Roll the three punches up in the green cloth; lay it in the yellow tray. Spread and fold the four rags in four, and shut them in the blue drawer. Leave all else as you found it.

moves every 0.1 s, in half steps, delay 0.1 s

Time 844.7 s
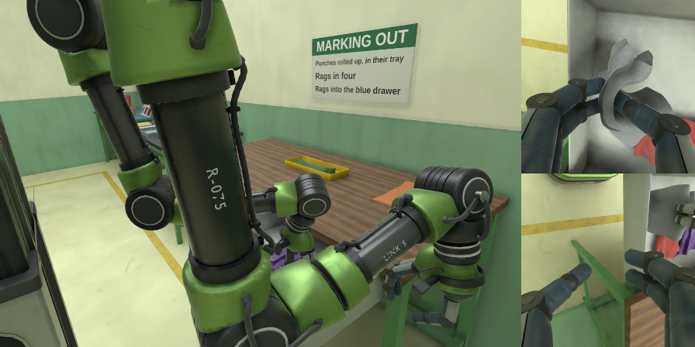C519 R567602356472589536445455570033t500474645i512525647m488525647e496567314 L526624398512596476440526576000t500508642i512490645m488491644e443565399

L492534509489500498500
L488538513487500496500
L484538521487498496500
L480536525488498495500
L479532527488498495500
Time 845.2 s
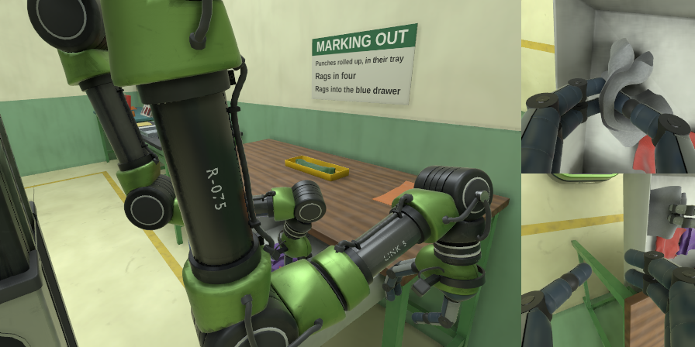C519 R567602356472589536445455570033t500474645i512525647m488525647e496567314 L524631400513594469441533574000t500508642i512490645m488491644e441566400

L476530530488498495500
L476528530488498495500
L475528531488498495500
L475528531488500495500
L473526533488500495500
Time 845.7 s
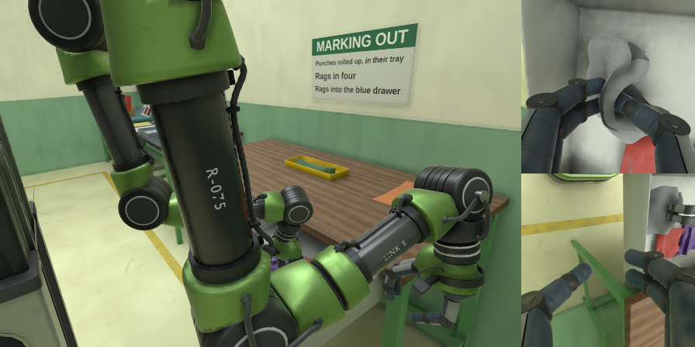C519 R567602356472589536445455570033t500474645i512525647m488525647e496567314 L520637406517591462441541570000t500508642i512490645m488491644e436567401

L473526533490500493500
L472524534490498493500
L472524534491498495500
L473522535491498495500
L473522535493498493500
